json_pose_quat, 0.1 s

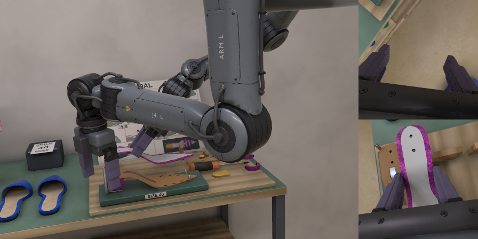R 509 2 129, 44 47 -77, 73 -68 0, 51. L 395 240 152, 4 -5 -100, -99 13 -5, 94. Base. Camera -291 793 504, 60 -76 -25, -79 -61 -7
{"right": {"position": [0.509, 0.002, 0.129], "rotation": [0.137, -0.861, -0.376, -0.313], "gripper": 0.051}, "left": {"position": [0.395, 0.240, 0.152], "rotation": [0.003, 0.661, -0.750, 0.034], "gripper": 0.094}, "base": [0.000, 0.000, 0.000]}

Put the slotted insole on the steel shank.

{"right": {"position": [0.498, 0.009, 0.117], "rotation": [0.138, -0.861, -0.376, -0.314], "gripper": 0.049}, "left": {"position": [0.395, 0.239, 0.152], "rotation": [0.002, 0.661, -0.750, 0.035]}}
